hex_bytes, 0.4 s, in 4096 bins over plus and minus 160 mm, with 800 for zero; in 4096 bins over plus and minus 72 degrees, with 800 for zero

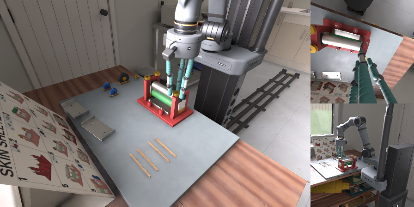R 84 318 500, -1 100 0, 99 1 17, 33. Base. Camera 467, 2 60 80, 100 -3 0

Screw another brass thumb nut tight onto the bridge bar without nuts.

7FE8028048017FD2BBBE3800800800
